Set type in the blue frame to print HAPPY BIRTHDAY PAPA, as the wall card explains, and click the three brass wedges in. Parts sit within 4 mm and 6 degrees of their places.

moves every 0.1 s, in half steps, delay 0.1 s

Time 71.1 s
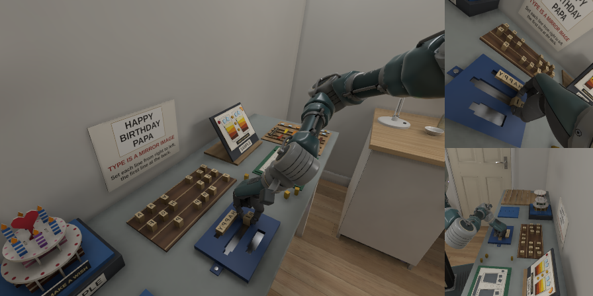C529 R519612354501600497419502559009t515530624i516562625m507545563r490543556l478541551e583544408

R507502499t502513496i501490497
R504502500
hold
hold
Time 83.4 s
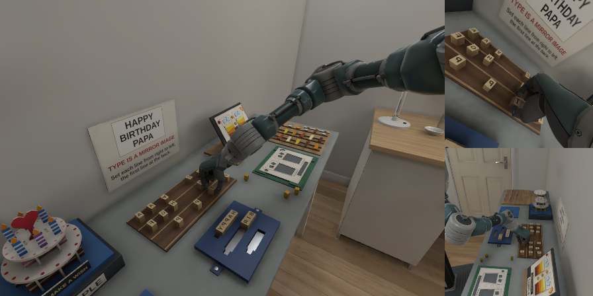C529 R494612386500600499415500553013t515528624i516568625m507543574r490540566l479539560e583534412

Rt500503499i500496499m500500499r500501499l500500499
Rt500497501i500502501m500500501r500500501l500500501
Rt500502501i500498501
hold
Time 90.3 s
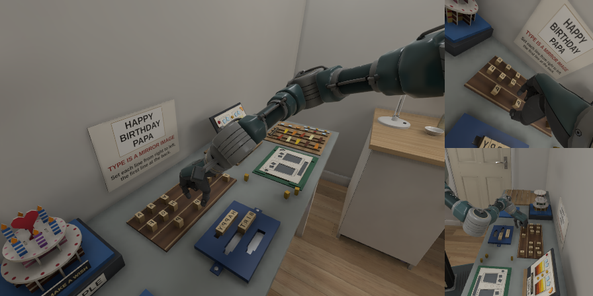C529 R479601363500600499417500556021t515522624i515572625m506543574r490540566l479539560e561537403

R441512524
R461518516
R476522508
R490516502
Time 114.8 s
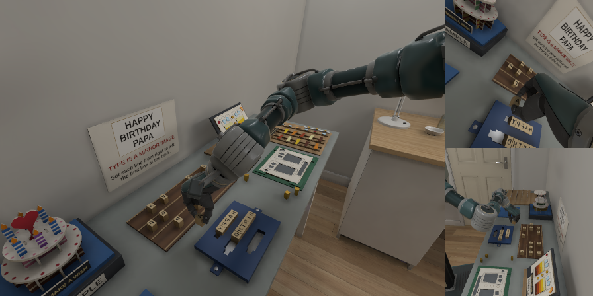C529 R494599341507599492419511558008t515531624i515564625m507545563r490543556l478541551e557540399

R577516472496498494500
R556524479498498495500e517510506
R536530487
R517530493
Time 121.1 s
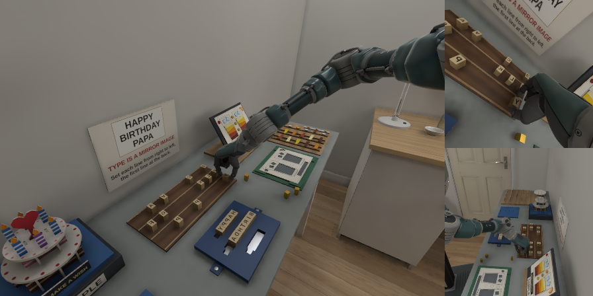C529 R505612403500600500414500552013t515527624i516566625m507543573r490541565l479540559e596525416

Rt500499501i500501501m500500501r500500501l500500501
Rt500502500i500498500r499500500
Rt501506499i501494499m500500498r500500498l500501498
Rt500501500i500498500m500501500r500499500l501500500
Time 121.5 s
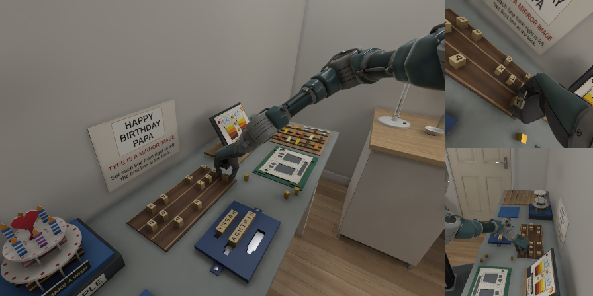C529 R505612403499600500414500552010t515529624i516565625m507543574r490540565l479539559e596525416

Rr500500501l500500501
Rt500501500i500499500r500500501l500500501
Rt501507498i501493498m500500498r500501498l500500498
R501496498t501511497i501489497m500500497r500500497
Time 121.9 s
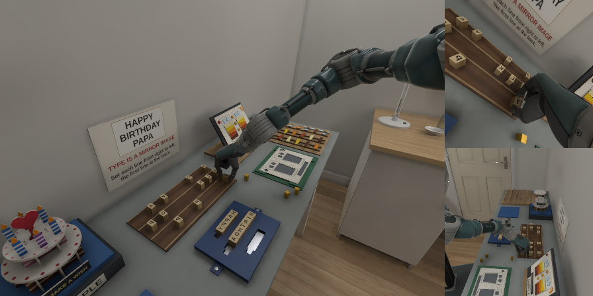C529 R505612403499600500414500552010t515529624i516564625m507544573r490540565l478539559e596525416

R501488498m500500497r500500497l501500497
R501478498m500500497r500500497l501501497
R502466496m500500497r500500497
R501456494m500500497r500500497l500500498e509478505
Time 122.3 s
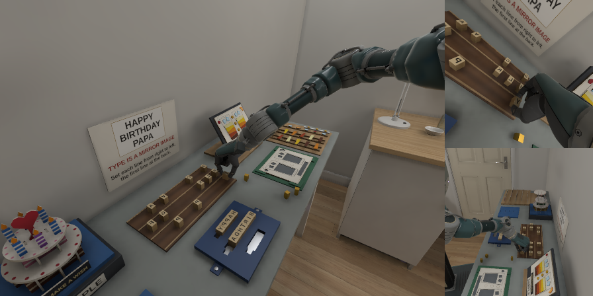C529 R505608403499600500414500552008t516530623i515562625m507544569r490540561l479540555e597524416

R502458483m500500497r500500497l500500498e504478505
R502466470e499490502
R501478445497502496500m500500497r500501497l500501498
R500482424
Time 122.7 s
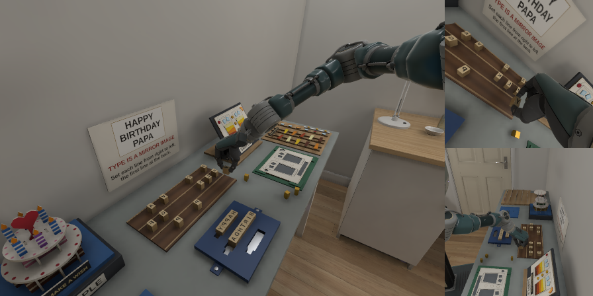C529 R506601396500600499415501552008t516530623i515562625m507544566r490540558l479540553e596521417

R499488405496502495500t500509498m500500497l500501498
R499490392496502494500
R501494384496504494500m500501498r500501499l500501499
R501496384496504494500e428532479
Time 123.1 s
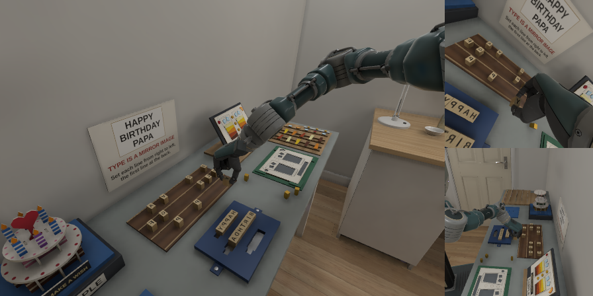C529 R505599375504600496416505554008t515530624i515563625m507544563r490541557l478542551e585527415

R501500384496502494500e421530474
R500502386496502494500r499502499e419536465
R502506391496502494500e422538460
R502508398496502494500e428538457
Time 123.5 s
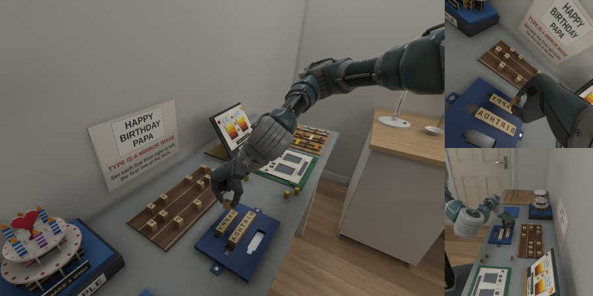C529 R505600351508599493417511555009t515530624i515563625m507545562r490543556l478542551e568535408

R501510413497502496500e439534456
R500514428497502496500e453530460
R501522449
R502526465
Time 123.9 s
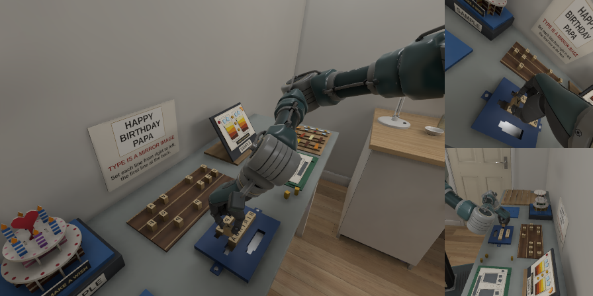C529 R505603335511599491418514556009t515530624i515563625m507545562r490543556l478542551e557541399

R502526483
R501524494
R501518498
R501510498
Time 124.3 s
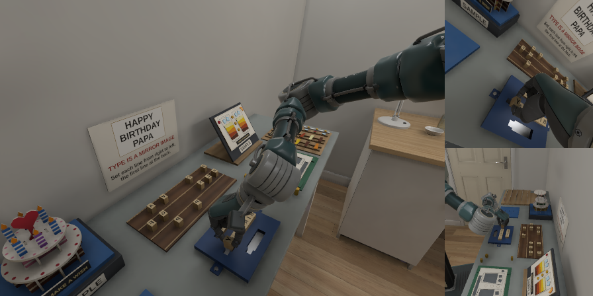C529 R505608333511599491418514556009t515530624i515563625m507545562r490543556l478542551e557544397

R501504498
hold
R501500498
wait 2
R504502500509502496500
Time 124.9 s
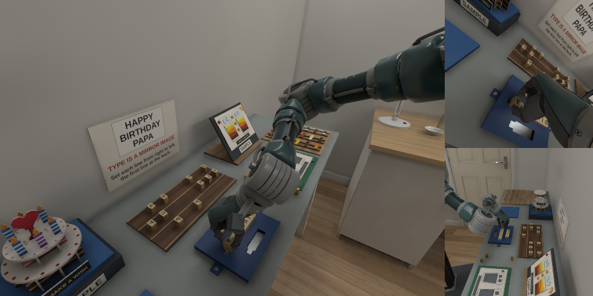C529 R505609333511599491418514556009t515530624i515563625m507545562r490543556l478542551e557545397

R507504504517502493500
R504506500514500494500
R503506499
R500504500
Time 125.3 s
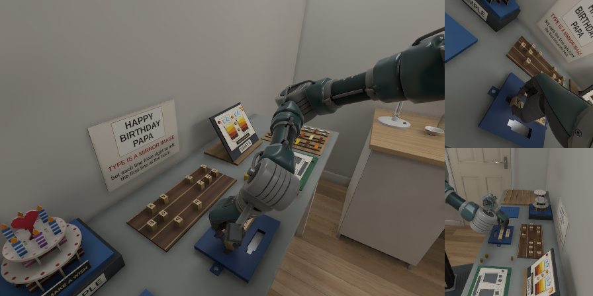C529 R506610334515599499419513558009t515530624i515563625m507545562r490543556l478542551e554546394

R499502502
R496500503
R495502502
R500502500501500507500
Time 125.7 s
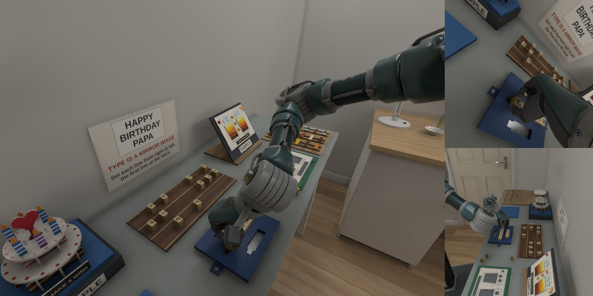C529 R505611335515599499419513558009t515530624i515562625m507545562r490543556l478542551e554546394

R505504498501500516500e511502505
R509508496503500521500
R509508496503500521500
R507506495502500514500
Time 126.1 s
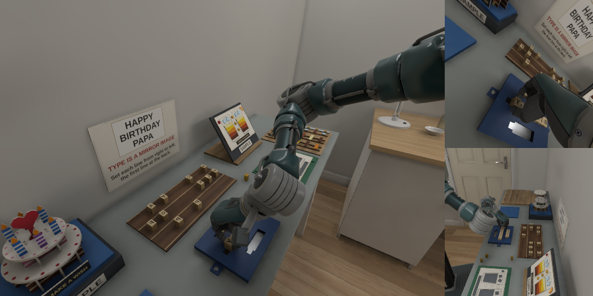C529 R506612335504600500418503558009t515529624i515562625m507545562r490543556l478542551e556547395

R505502496498500508500
R504502497
hold
hold
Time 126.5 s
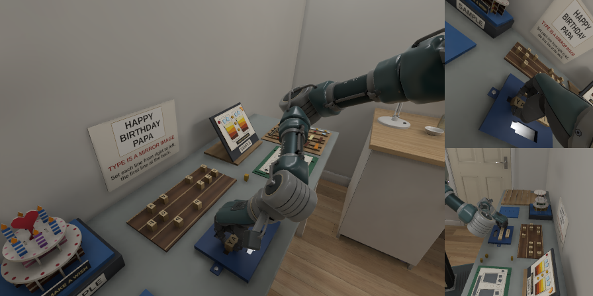C529 R506612335498600499418499558009t515530624i515562625m507545562r490543556l478542551e558548396

Rt501507498i501494498
Rt500502500i500498500
Rt500499500i500501500
Rt500498500i500501500
R501504498t500497500i500501500
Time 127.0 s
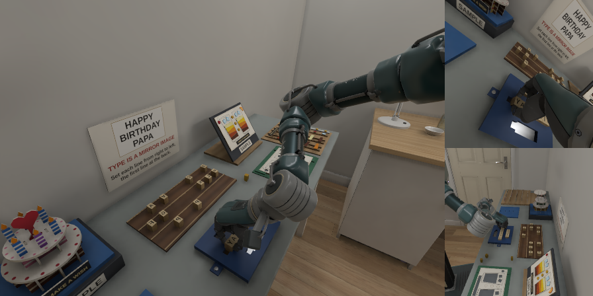C529 R506612335498600499418499558010t515529624i515564625m507545562r490543556l478542551e558548396

R501502498t500497500i500502500
R502496496t500493500i500506500m500500502r500499501l500499501
R502488496t500492501i500508500m500499506r500499502l500500503
R501476498r500498506l500499504
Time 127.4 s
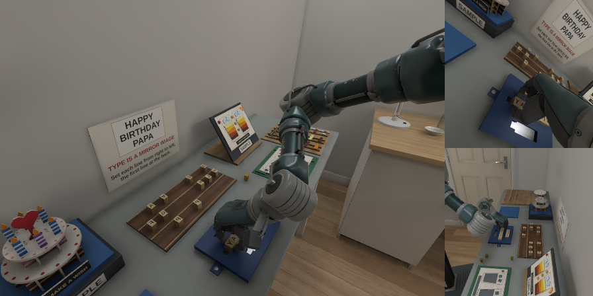C529 R506611335499600500418499558019t514523624i515569625m507545565r490542557l478542552e558548396

R499468502t501498500m499500506r500499504l501498506
R491464513t501500500m499500506r500498506
R480464530500502500500r500499505l501500502e504466522
R464468553500504500500m500499503l500500502e513458531
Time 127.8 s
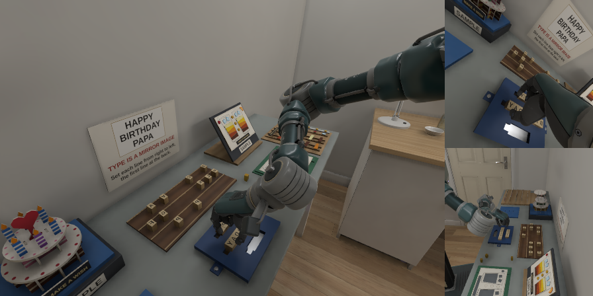C529 R504604338498600500419499558022t515521624i515572625m506544572r490540564l478540558e558543398

R451478574501504498500r500500502e523458534
R442486592499506497500m500500501e530460533
R437492598498506499500e528462530
R441500589499504502500l501499501
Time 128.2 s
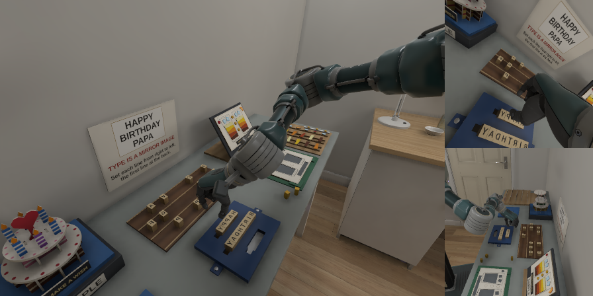C529 R492601357500600499421501561022t515521624i515573625m506543574r490540566l478540559e563535405

R451508574502504501500
R467520551
R480528530500502500500
R491522513
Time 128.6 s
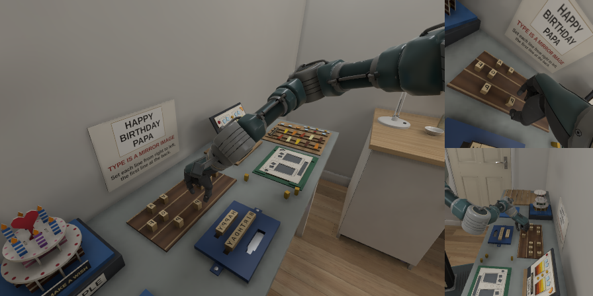C529 R484605369500600499422501563022t515521624i515573625m506543574r490540566l479539560e565534406

hold
hold
hold
hold
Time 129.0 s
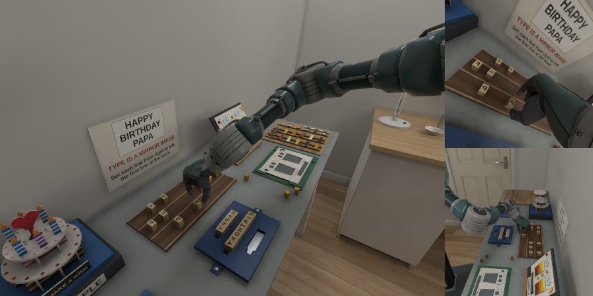C529 R484606370500600499422501563022t515521624i515573625m506543574r490540566l479539560e565534406

R499510497t500502500i500499500
R497520496t500505500i500497500
R498524495
R499520497501500503500i500497500
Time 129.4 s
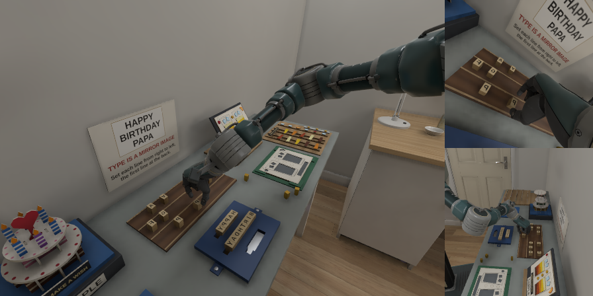C529 R483609369500600499422501563017t515525624i515571625m506543574r490540566l479539560e564536405

R501516498t500499500i500501500
R501510498t500504499i500496499m500500499r500500499l500500499
R502504496t500501500i500499500m500500501r500500501l500501500
Ri499500500r500500501
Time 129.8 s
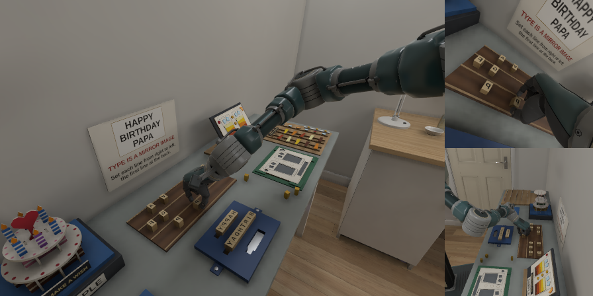C529 R483612369499600499422500563014t515527624i516569625m506543574r490540566l479539559e564538405

Rt500504500i500497500m500500499r500500499l500500499
Rt500499500i500500501m500501500r500501500l500499500
Rt500501500i500499500r500500499
Rm500500501r500500501
Rt500503500i500495500l501500500
R501500498t500503500i500497500
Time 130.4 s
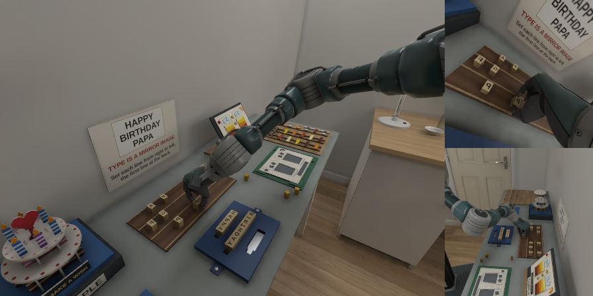C529 R483612369499600499422500563013t515529624i515568625m506544574r490540566l478539560e564538405

Rt500503500i500496500
Rt500501500i500495500
Rt500501499i500497499r500500499
Rt500506498i501493498m500500498r500500498l500501498
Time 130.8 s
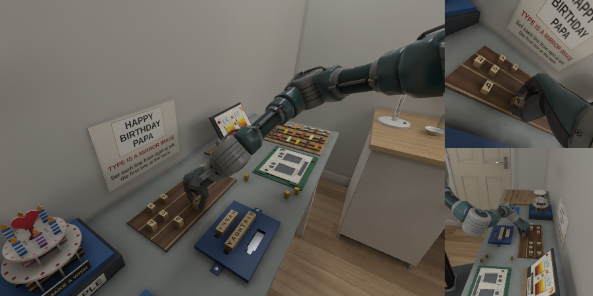C529 R483612369499600499422500563009t515530624i515564626m506543574r490540566l479539559e564538404

Rt500511497i501491497m500500497r500500497l501500497
Rt501511497m500500497r500500497l501500497
R501496498m500500497r500500497l501500497
R501488498i501491497m500500497r500500497
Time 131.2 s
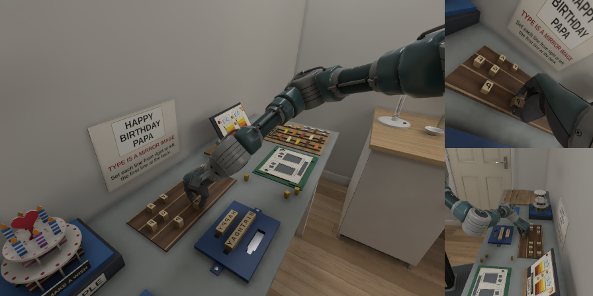C529 R483612369499600499422500563008t515531624i515564625m506544571r490540563l479539556e564538404

R503478499m500500497r500500497l500500498
R503466499m500500497r500500497l500500498e499482506
R504456497e500476509
R514456489499500497500m500500497r500501497l500501498
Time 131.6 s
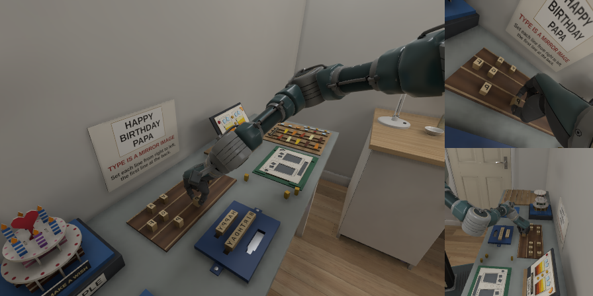C529 R483607369498600499422499563008t515531624i515564625m506544567r490540559l479539554e564534406

R531464480
R549472469497498496500m500500497
R568480458496496494500
R588490446495494493500m500501498r500501499l500501499e526498511
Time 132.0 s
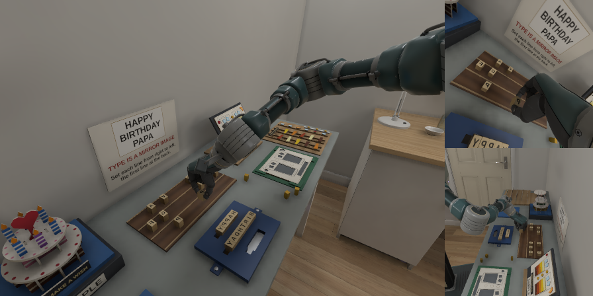C529 R491600365501600497422502562008t515531624i515564625m506544564r490541557l479540552e568532408

R601494439494494490500e524498510
R603500438494494490500e521506504
R597506442495496493500r499501499l500501500e520514501
R583512448495496493500e514518498
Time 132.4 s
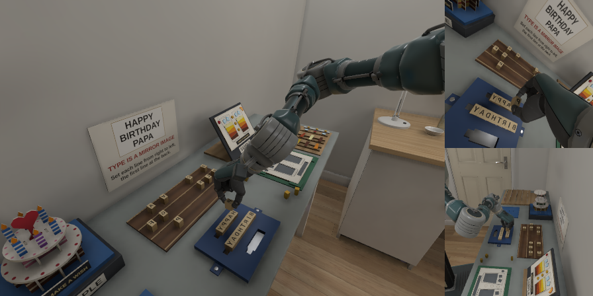C529 R512599352507600494420509559008t515531624i515564625m506545563r490542556l478541551e573534409

R566516457495496493500e510514498
R547522470e508516497
R531528480499498497500
R515530488
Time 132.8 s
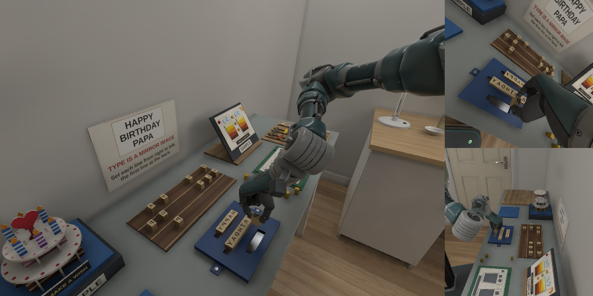C529 R524603345510599491419514557008t515531624i515564625m506545563r490542556l478542551e574538408

R505528494
R501520498
R501510498
R501504498
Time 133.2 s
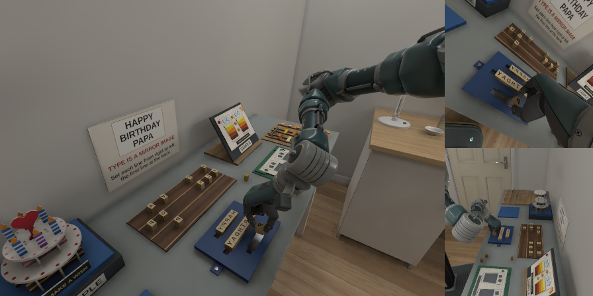C529 R526608344511599491419514556008t515531624i515564625m506545563r490542556l478542551e574540408

hold
hold
hold
hold
R504504500500496504500
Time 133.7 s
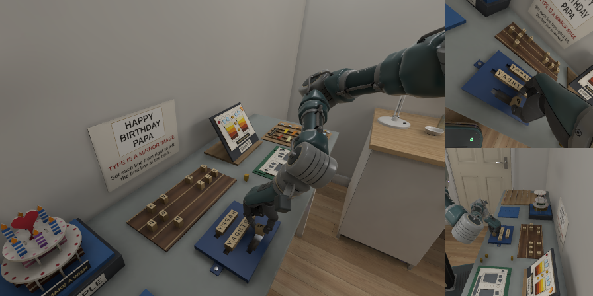C529 R526609344511599491419514556008t515531624i515564625m506545563r490542556l478542551e574540408

R506510501501492507500
R506510501
R500504500
R495502502
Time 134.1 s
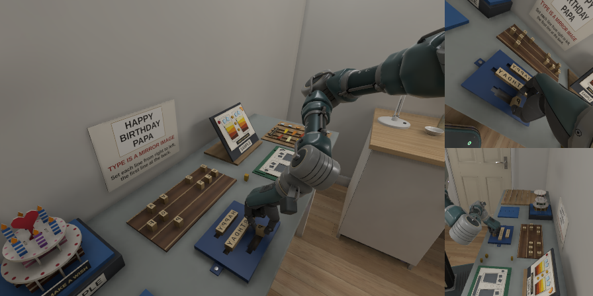C529 R526610345508599492416511553008t515531624i515564625m506545563r490542556l478542551e576540408

R495502502502500501500
R500504500505500507500
R504504497507500513500
R507506495510500516500
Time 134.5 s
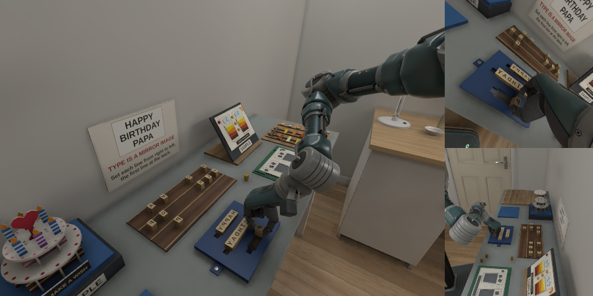C529 R526611345504600494416506554008t516531624i515563624m506545563r490542556l478542551e577541408

R509506496512500517500
R508504497t499511497i501492498r500501500
R505502498503500504500
hold
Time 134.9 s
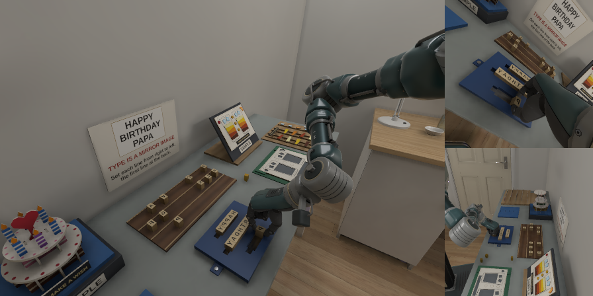C529 R527612345496600500416497554008t515531624i515564625m506545563r490543556l478542551e577544407

hold
Rt500507498i501493498
R503502499500498500500t500502500i500497500
Rt500499500i500501500
Rt500498500i500501500
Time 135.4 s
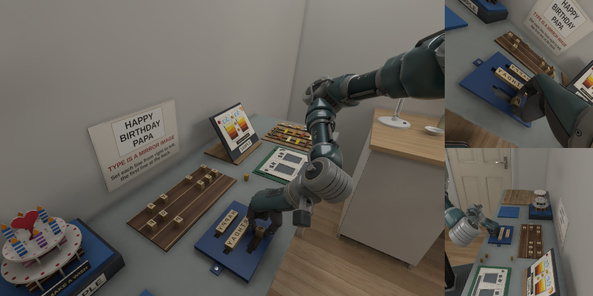C529 R527612345496600499415497553008t516532624i515565625m506545563r490543556l478542551e578544407

R501502498502502501500t499497500i500501499
Rt499496500i500502500
R501496498t499493501i500505500m500500502r500499501l500499501
R502488496t499491501m500499506r500500503l500500503
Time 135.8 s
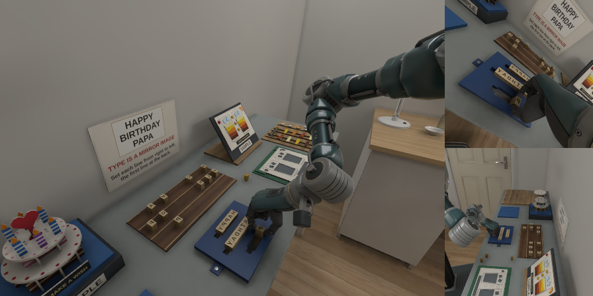C529 R527612345496600500416497554012t515529623i515567625m506545563r490543556l478542551e577544407

R502476496r500499504l500499504e496484507
R499468497t500497500m500500506l501498506
R486468502501500498500i500501500m500500506r500497504
R467470508m500500502r500498504l500500502
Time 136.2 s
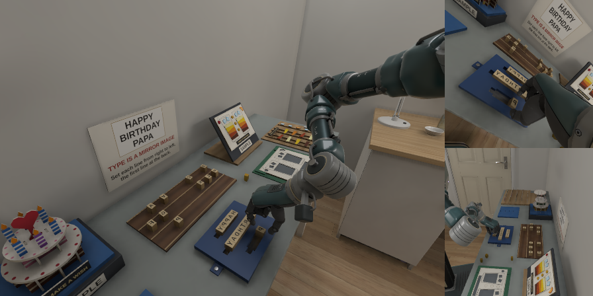C529 R526607345496600500416497554021t515522624i515571625m507544570r490542560l478540557e576542407

R444476514m500500502l500500502
R420480520m500500502r500500502
R398484524498502499500r500500502e463474497
R384488529e454474493
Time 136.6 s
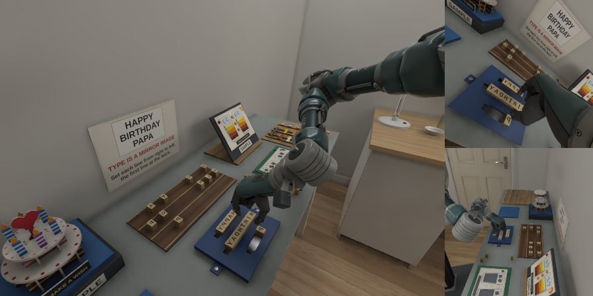C529 R513602349497600500416498554021t515522624i515572625m507544573r490540564l478540559e571537407

R376490531e453480487
R376492531501500498500e451488482
R375494533e447492476
R378498532500502500500e446494470
